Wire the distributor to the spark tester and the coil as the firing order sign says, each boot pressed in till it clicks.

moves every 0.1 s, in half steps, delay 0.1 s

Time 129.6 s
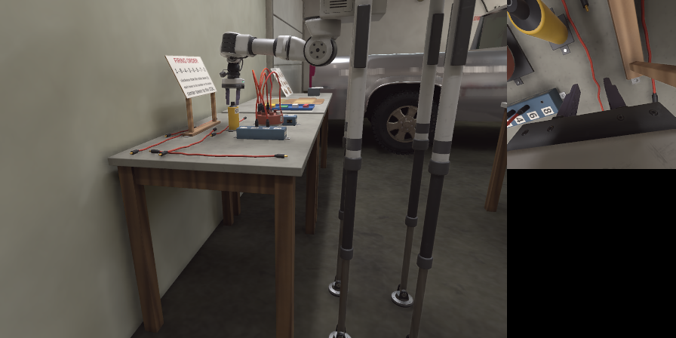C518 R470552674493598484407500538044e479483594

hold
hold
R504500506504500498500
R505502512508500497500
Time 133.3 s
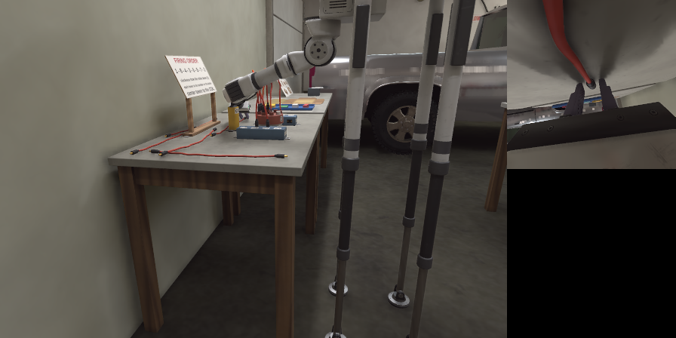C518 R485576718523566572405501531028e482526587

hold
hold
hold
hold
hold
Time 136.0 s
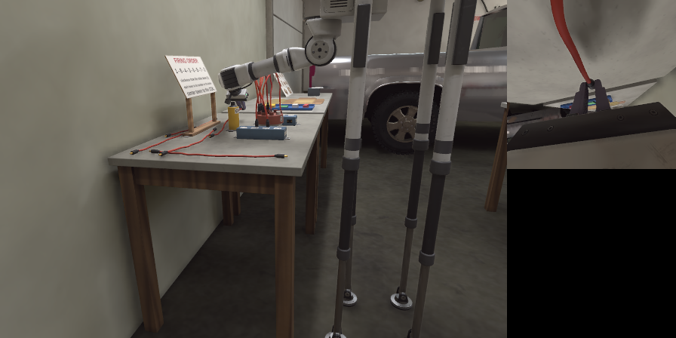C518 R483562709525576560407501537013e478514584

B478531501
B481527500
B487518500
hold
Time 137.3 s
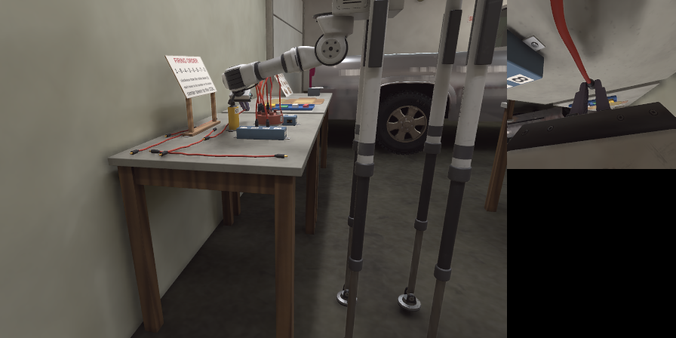C518 R488561694524576561407501536013e484513569

R483466465473504512500
R478458444461506517500
R478450428450508520500e498408522
R475444412442508526500e502398524
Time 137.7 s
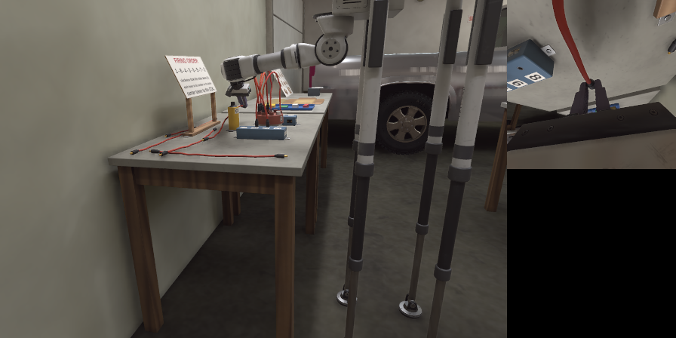C518 R485555687519587546408499539013e482503570

R476442402438506527500e510398527
R476442396435506531500e516410527
R478438396435506531500e520420524
R478438400437508531500e524426528
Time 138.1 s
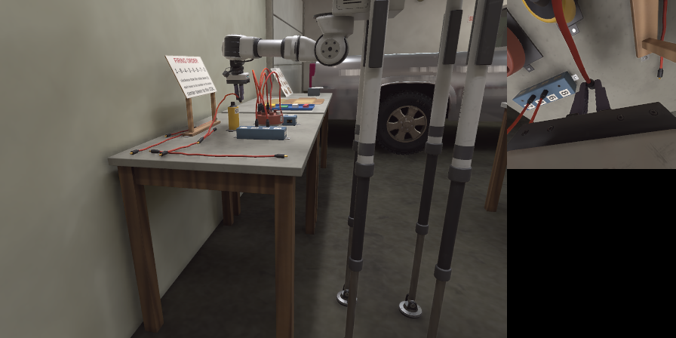C518 R480544668503600507410500544013e484484574

R481446406437510531500e528436528
R484458417441514532500e534432533
R488468429445514532500e534444531
R490484443454514528500e526468526
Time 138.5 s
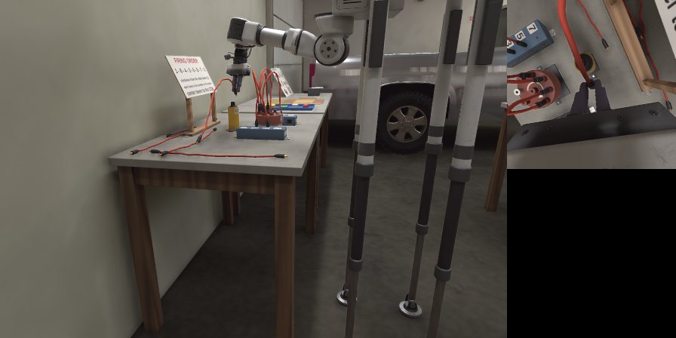C518 R476533649480592467414500550013e489470579

R493500457464512523500e516490521
R494512473477510514500
R497514484485506509500
R498512494
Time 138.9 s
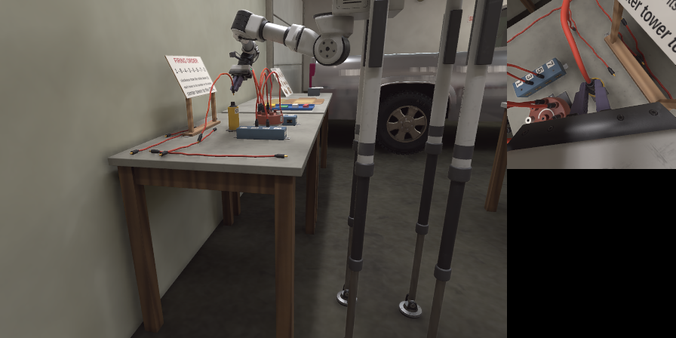C518 R474532640463576447418500557013e492466583

R500510498
hold
hold
hold
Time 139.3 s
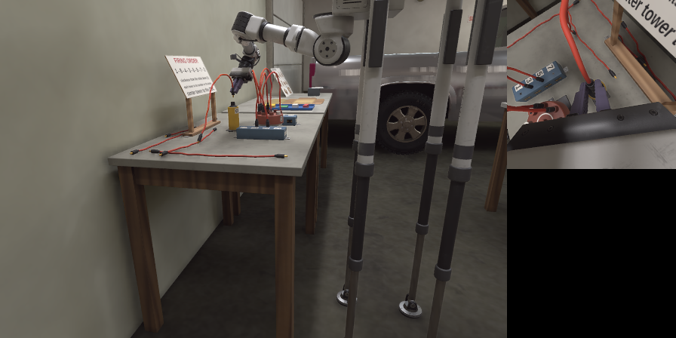C518 R474534639461574446419500558013e492467584

R500508500500500502500
R498514500
R498520500e502504504
R498518502e505498508
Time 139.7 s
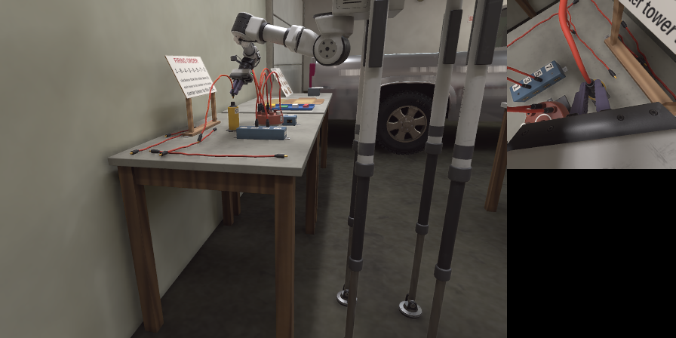C518 R474536639460574446419500558013e492468584

R498516502e507494509
R498514500e506494504
R500516500e504500504
R502518500e502504504
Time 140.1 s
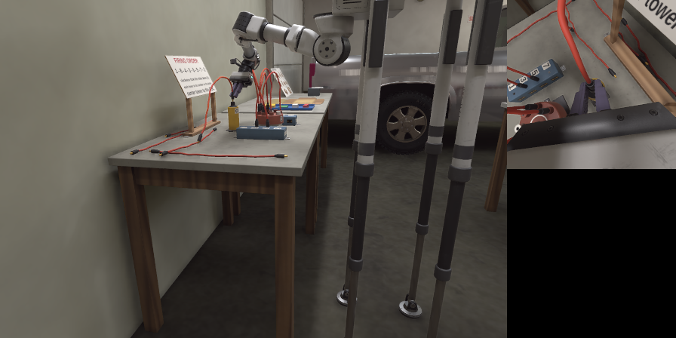C518 R473539639460574446419500558013e493467585

R502514500
hold
R500510500
hold
hold
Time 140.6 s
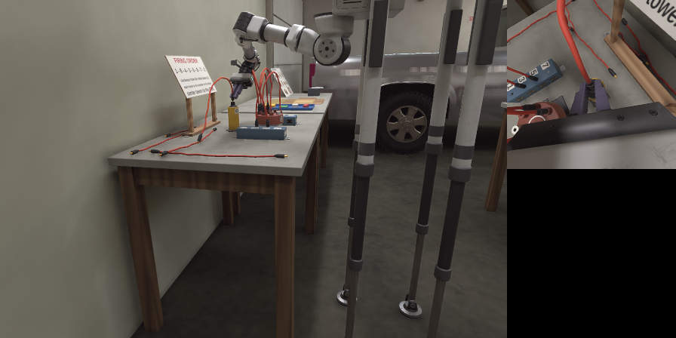C518 R473540639460573445419499558013e494467586

R500520500
R500528500502500496500
R500532500
R498536498504500494500
R498534498
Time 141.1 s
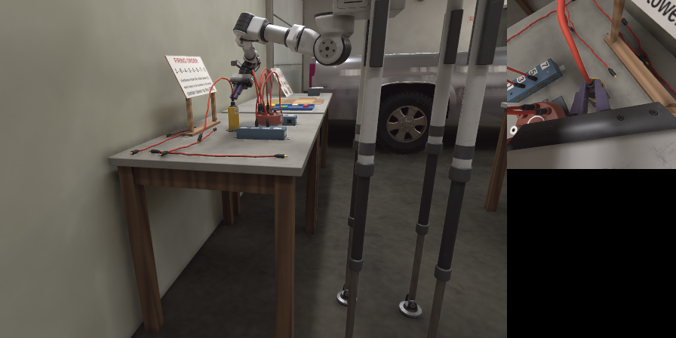C518 R473541639459573445419499558013e494469587

hold
R500516500500502496500
R502506502
R502500502500500498500
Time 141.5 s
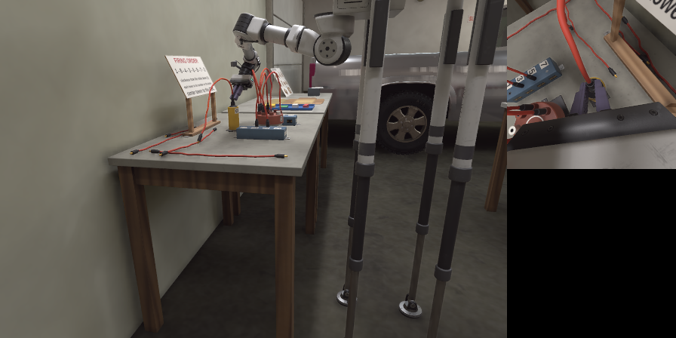C518 R473542639460573445419499558013e493469586

R502498502
hold
hold
R502498502500500500510
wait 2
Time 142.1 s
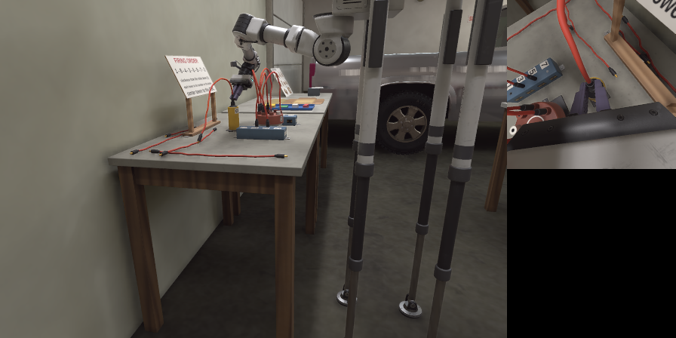C518 R473542639460573445419500558013e493469586

hold
hold
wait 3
R502498502
R504496504
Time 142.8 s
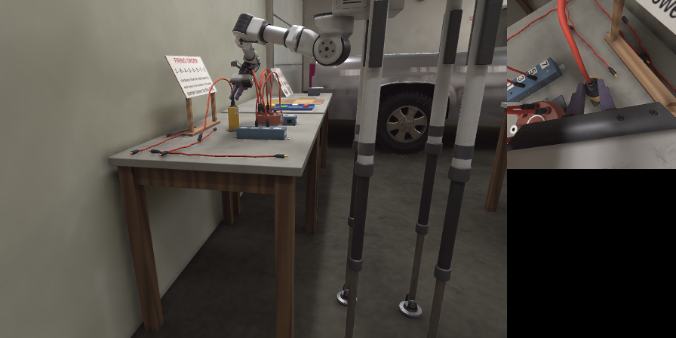C518 R473541639460573445419500558023e493469586

R509490513
R515484517502502498520
R518470521506506494500
R517454517511510491500e503462484
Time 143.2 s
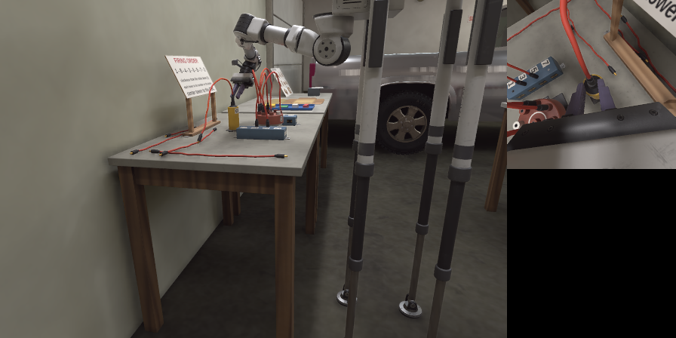C518 R475539642460574445419500559023e494468588

R509432509517516485500
R504412496524522480500
R497396484530528472500
R494388473533534466500e462458377
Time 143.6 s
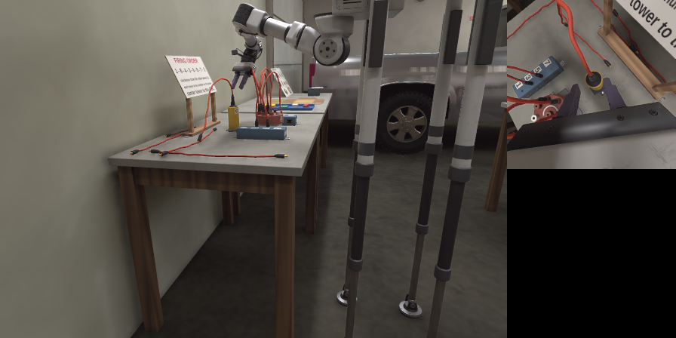C518 R477527644463583458426500567043e493459580

R489390463529538464500e463476377
R485402455525542466500
R480430442516546471500
R473458430510552479500
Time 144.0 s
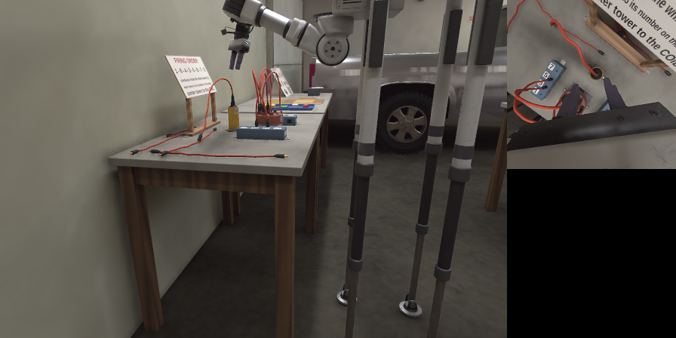C518 R476507638475595482442500582043e486452556

R467494413503560488500e483518390
R463518403500564496500e487526381
R460536393498568502500e494536375
R458542390498570506500e500548370
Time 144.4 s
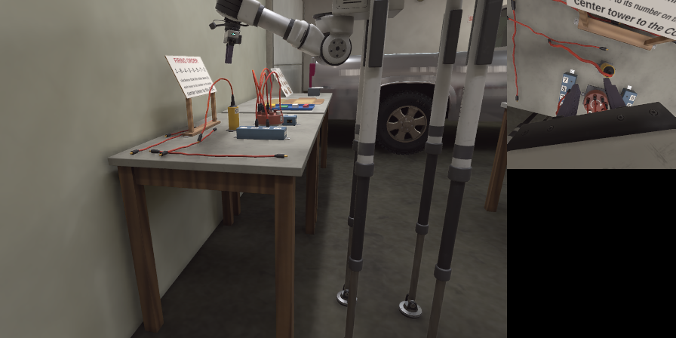C518 R470501621483599498483499598043e483455533

R457548386497570508500e510556366
R457548388500570506500e520562367
R457548388502570506500e532568370
R457546388502572506500e542574375
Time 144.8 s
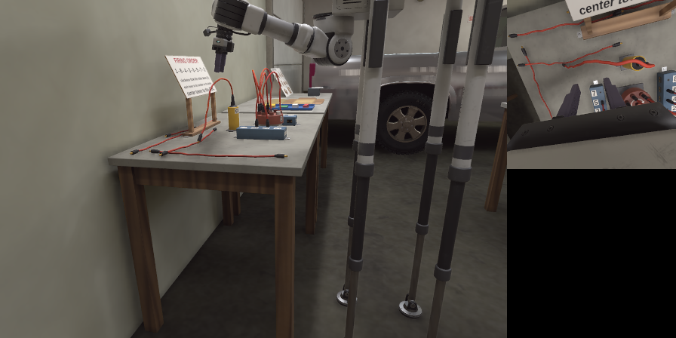C518 R462510598480598507531500595043e485466506

R459548388502572506500e551578384
R458548390502572506500e556578398
R460554401502570504500e552574420
R461558415502570502500e543572443
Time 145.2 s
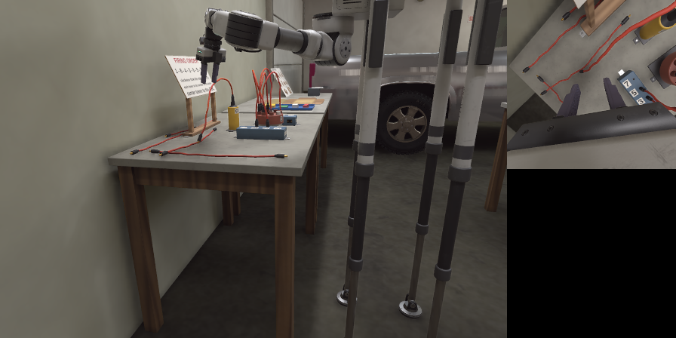C518 R453520576482597519573500569043e495482482

R463568437498572500500e522564474
R467576457496572500500e506556494
R471586480492572499500e489544515
R474594496490570499500e478538528
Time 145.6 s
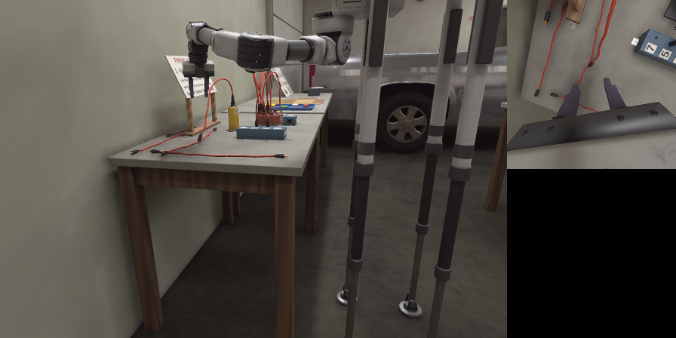C518 R446533562493596526597500526043e500495475

R475596508488570501500e469530540
R477594510488566501500e471528540
R483586513490558503500e473528540
R487578515492548503500e479528534
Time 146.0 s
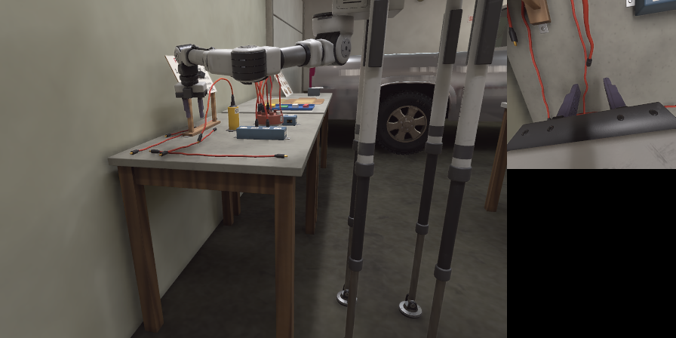C518 R441552562504598519598500478043e495502481

R493560517496534504500e484518527
R497544514498522502500
R501526510
R502514506
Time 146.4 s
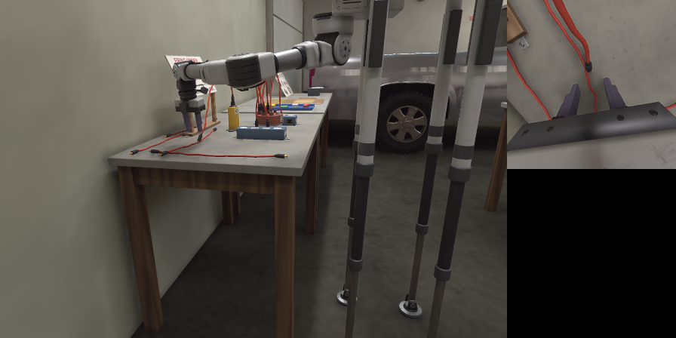C518 R439565565507599514588500453043e492507487

R502504504
hold
hold
hold
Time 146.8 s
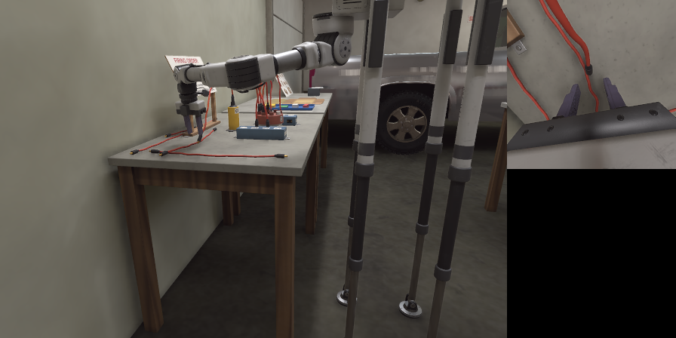C518 R439567566507599514588500452043e492508488

R502504502498502500484
R504510506
R509518515498502500500
R511524519498500502500
R510524521
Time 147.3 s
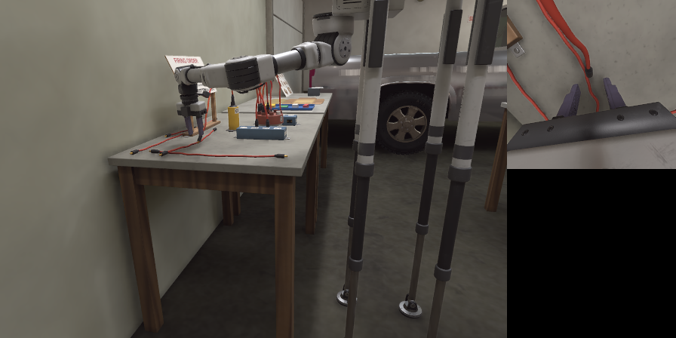C518 R440569568507599513587500451043e491508489

R509522517
R507516513
R504510506
R502504502
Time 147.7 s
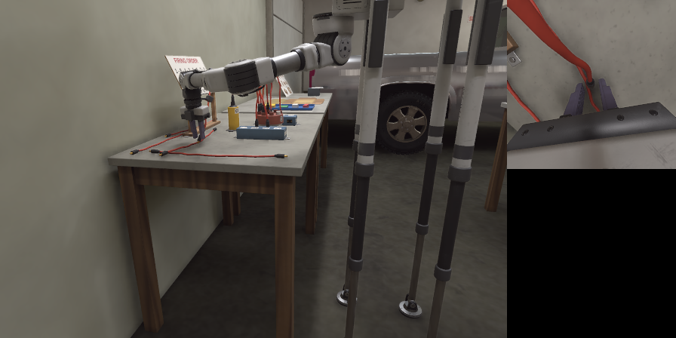C518 R442573571507599512587500451027e490511491

hold
R500500500
R500500500500500500472
hold
R500500500
hold
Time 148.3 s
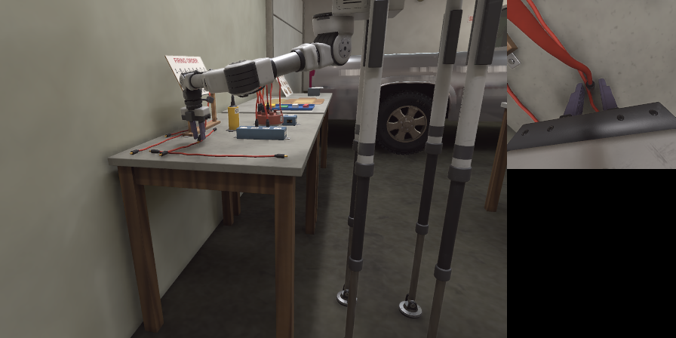C518 R442574571507599512587500451027e490511491

hold
hold
hold
hold
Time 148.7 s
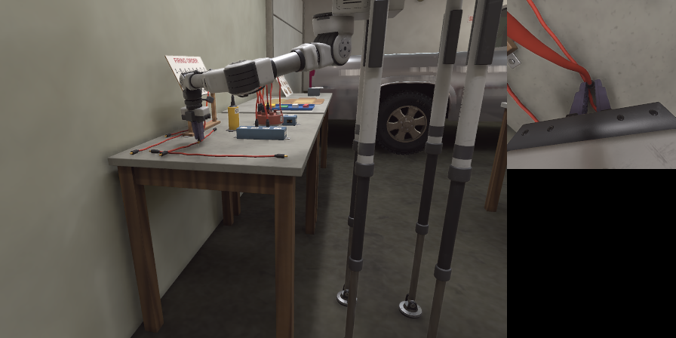C518 R442574571507599512587500451014e490511491

hold
R500496500
R500490500
R504478502
R508464505500496500500
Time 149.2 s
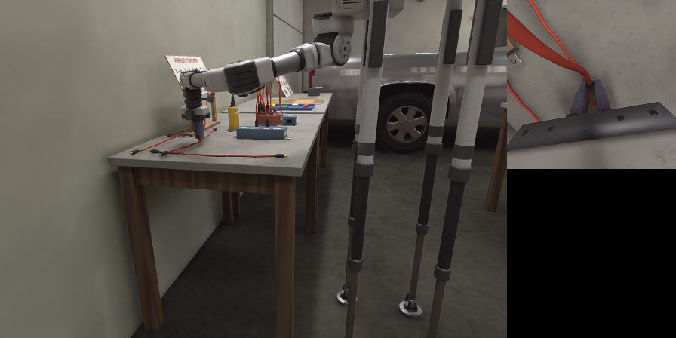C518 R442572571507599512587500452014e490511491

R517446511500490500500e496472496
R529428518500482498500e496464494
R544414528502476498500e499458490
R554404532502468498500
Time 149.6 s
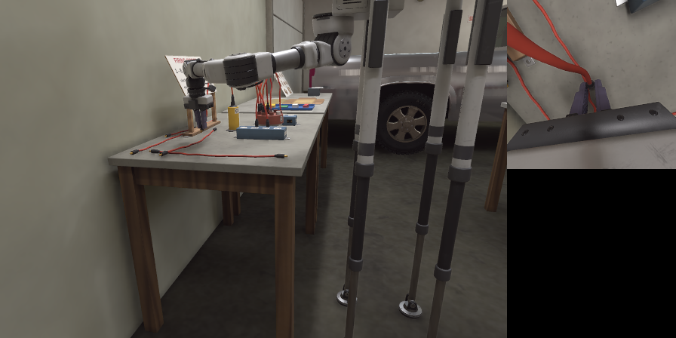C518 R447560574506599513591500459014e490506490

R561398537502464498500
R565396541504462498500
R569396542504462500500e494446506
R569396542502460500500
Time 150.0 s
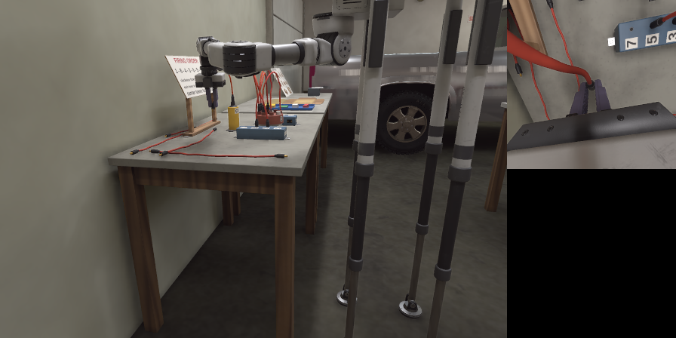C518 R459540582502599516599500483014e489498489

R569394542502460498500
R567396541504460498500e490434525
R567396541504460498500e492426529
R569396542504460500500e493422536
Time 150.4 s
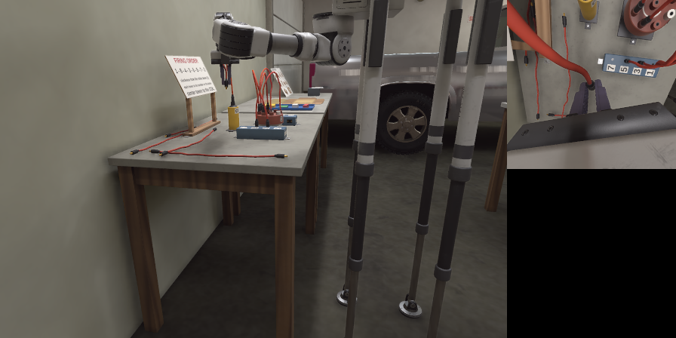C518 R471521589498598517600501508014e487485492

R569398543504460500500e497416540
R571402544504460500500
R575414544508456503500
R583430545512454505500
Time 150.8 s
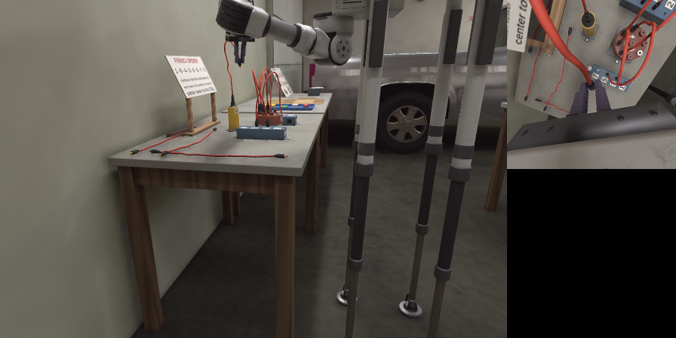C518 R487498598491598518592501539014e487468500

R593456545515450509500e511434543
R603478546519446512500e495460564
R609500549523444518500e485472589
R607516546523444520500e480478623
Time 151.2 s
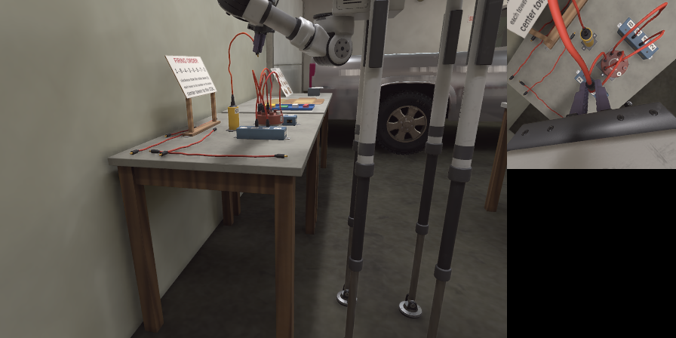C518 R506490608476594523573501569014e488454510

R595536542518448521500e489474638
R577554536515454519500e499480644
R552578528511464515500e504490623
R526596522507470511500e495524610
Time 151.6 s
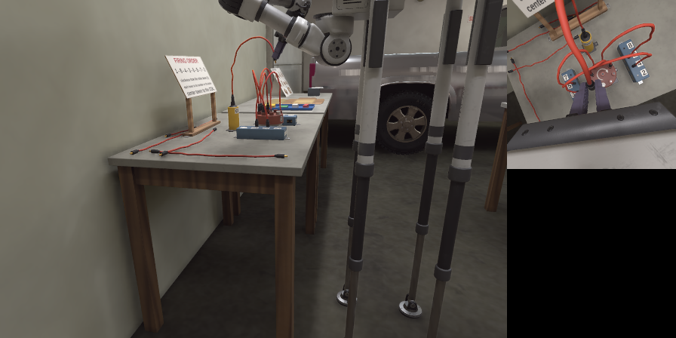C518 R524499616455586522545501589014e486449536

R502610520505474508500e493538590
R486618523505476510500
R474616526505476512500
R470610530505476512500
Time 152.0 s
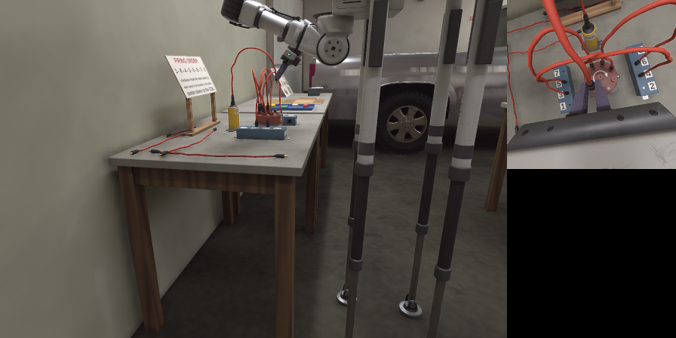C518 R524521620445582515528501596014e485454556

R469598532503478512500
R472584530503482512500e513538565
R480564523501486510500
R487544515502492506500
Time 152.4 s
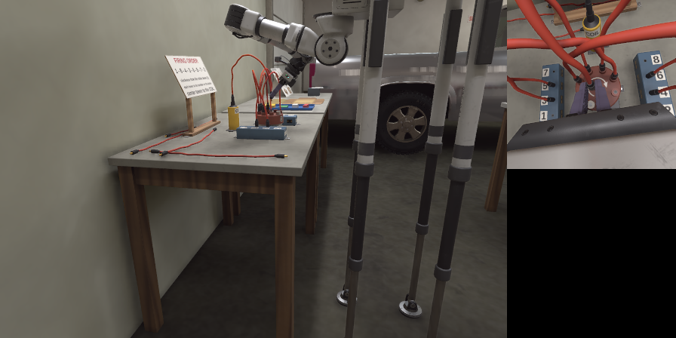C518 R518540626436576508514501599014e487462570

R493526508
R498514502
R500504500500500500500
hold
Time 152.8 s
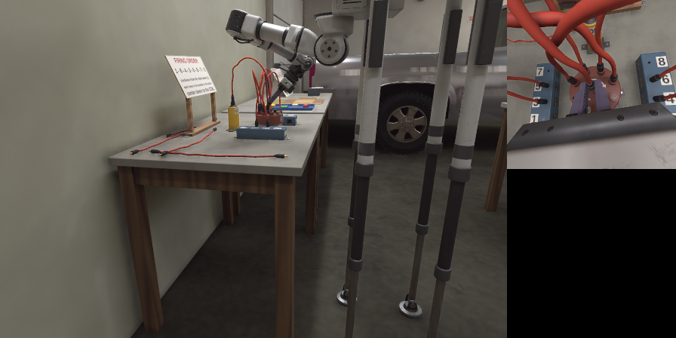C518 R517545627434575507511501599014e487466575

hold
R498506500
R498514500
R498518500
R498516500502500498500
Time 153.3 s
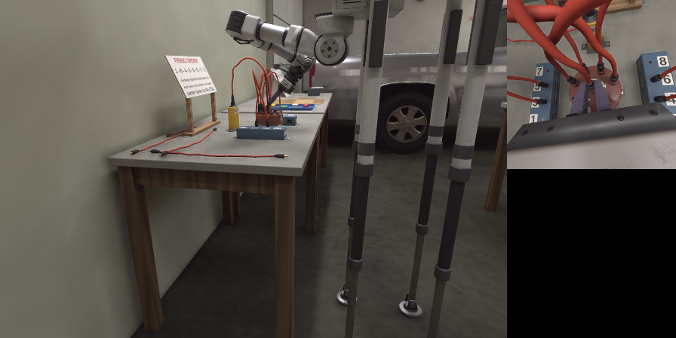C518 R516546627434575507511501599014e487467575

R498514500
R498514500
R500518500e502504506
R500520500
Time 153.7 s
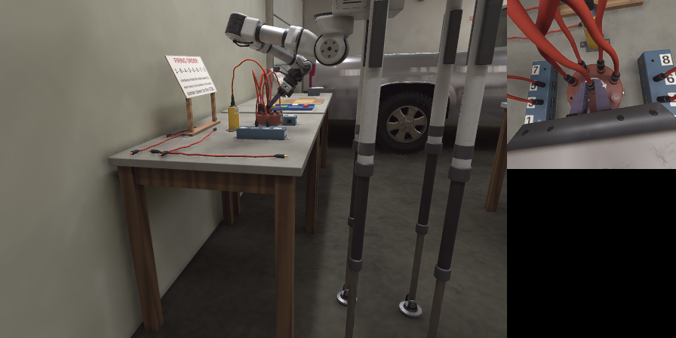C518 R516549627435575508511500599014e487470575

R498516500
hold
R498510500498500498500
hold
